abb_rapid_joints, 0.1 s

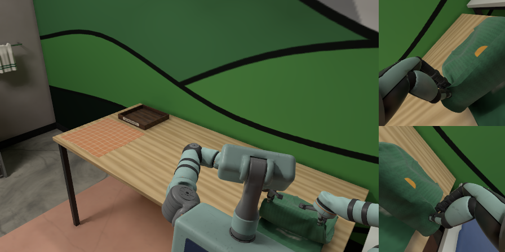R joints 107 58 -98 118 -149 76 -107, 524 -106 172, 8 0 -100, 100 5 8, 1, tips 17 26 105, 18 41 105, 4 38 105. L joints 86 54 -72 119 79 -102 121, 514 103 172, 8 0 -100, -99 -6 -8, 0, tips 10 -27 105, 18 -38 104, 4 -41 107. Torso joints 229. Base. Camera -498 -241 1020, 70 55 -45, 63 -78 3
T_ROB_R: MoveAbsJ [106.9,57.6,-98.4,117.6,-148.5,75.7,-106.6], vmax, fine, tool0;
T_ROB_R: g_MoveTo 0.6;
T_ROB_R: Set_thumb [17.4,25.9,104.9];
T_ROB_R: Set_index [18.2,40.5,105.0];
T_ROB_R: Set_middle [3.9,37.7,105.2];
T_ROB_L: MoveAbsJ [85.9,54.2,-72.2,119.3,78.7,-102.5,121.4], vmax, fine, tool0;
T_ROB_L: g_MoveTo 0.0;
T_ROB_L: Set_thumb [9.6,-26.6,104.6];
T_ROB_L: Set_index [17.8,-37.6,103.9];
T_ROB_L: Set_middle [4.3,-40.7,106.6];
Set_torso [228.6];
Set_base [0.0,0.0,0.0];

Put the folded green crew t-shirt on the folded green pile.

T_ROB_R: MoveAbsJ [105.3,57.4,-99.4,120.6,-150.7,76.7,-104.1], vmax, fine, tool0;
T_ROB_R: g_MoveTo 0.1;
T_ROB_R: Set_thumb [16.3,54.7,92.6];
T_ROB_R: Set_index [14.6,20.8,94.7];
T_ROB_R: Set_middle [4.4,28.4,99.4];
T_ROB_L: MoveAbsJ [84.3,53.9,-73.6,121.9,78.8,-103.4,124.5], vmax, fine, tool0;
T_ROB_L: g_MoveTo 0.5;
T_ROB_L: Set_thumb [16.2,-55.6,92.5];
T_ROB_L: Set_index [14.7,-21.4,94.5];
T_ROB_L: Set_middle [4.2,-29.0,99.6];
Set_base [0.0,-0.2,0.0];
